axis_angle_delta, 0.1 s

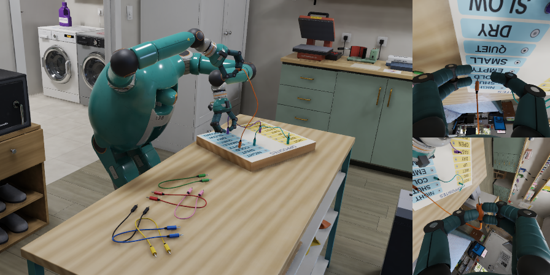R 510 -23 376, 50 69 -53, 9 57 82, 5, tips 0 -13 130, 12 9 132, -12 9 131. L 471 -6 97, 34 -12 -93, 34 94 0, 29, tips 0 24 130, 12 -22 131, -12 -23 130. Base. Camera 1202 -1532 705, -45 82 -35, 87 50 6

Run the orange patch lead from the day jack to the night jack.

right position: 0.0 0.0 0.1; gripper: 0.0; thumb: 0.0 1.7 -1.4; index: 0.0 -1.3 -0.8; middle: 0.0 -1.2 -0.7
left position: 0.0 -0.3 -0.4; rotation: -0.93 -0.35 -0.14 0.2; gripper: 2.9; thumb: 0.0 0.0 0.0; index: 0.0 0.0 0.0; middle: 0.0 0.0 0.0
base: 0.0 0.0 0.0
